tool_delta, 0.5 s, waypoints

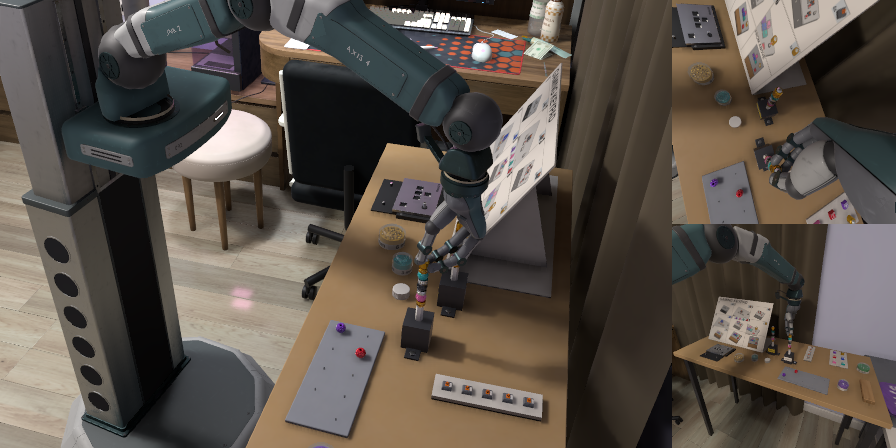R 144 659 831, -58 80 -15, 77 60 20, 6, tips 14 35 124, 25 56 125, 6 56 124. Camera 828, 1 58 81, 100 -1 0

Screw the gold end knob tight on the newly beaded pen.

R497498503500572595494t503516494i498492497m500494498
